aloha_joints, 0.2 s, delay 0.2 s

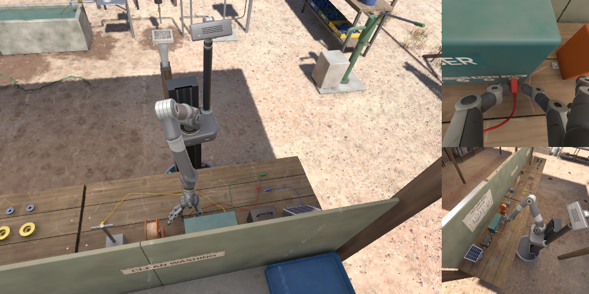R joints 40 37 27 127 -154 26 -142, 618 -153 67, 57 -16 -80, -23 -97 3, 24, tips 0 -25 176, 30 119 162, 0 22 178, -30 119 162. Torso joints 844. Camera 1230 -258 1554, -57 24 -79, 32 94 6
[0.699, 0.654, 0.478, 2.221, -2.685, 0.448, -2.473, 0.16, 0.000, -0.025, 0.176, 0.030, 0.119, 0.162, 0.000, 0.022, 0.178, -0.030, 0.119, 0.162, 0.844]

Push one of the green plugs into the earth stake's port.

[0.755, 0.521, 0.551, 2.312, -2.589, 0.383, -2.356, 0.18, 0.000, -0.026, 0.176, 0.030, 0.124, 0.157, 0.000, 0.024, 0.178, -0.030, 0.124, 0.158, 0.844]
